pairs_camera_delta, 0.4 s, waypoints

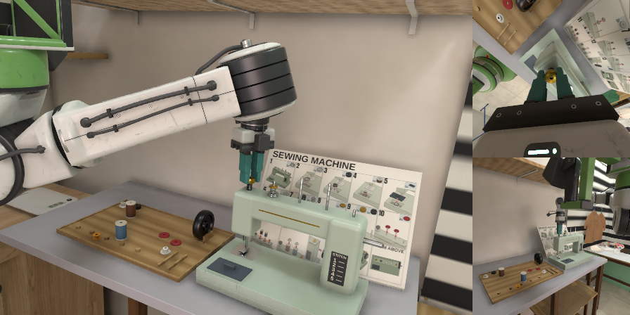R 34 48 922, -7 96 27, 84 -10 54, 22. Base. Camera 540, 6 -96 -27

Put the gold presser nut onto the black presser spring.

position x=+1 y=+1 z=-1 rotation rx=+0.0 ry=+0.0 rz=-0.1 grip=+10 | base forward=+0 left=+0 turn_left=+0.0
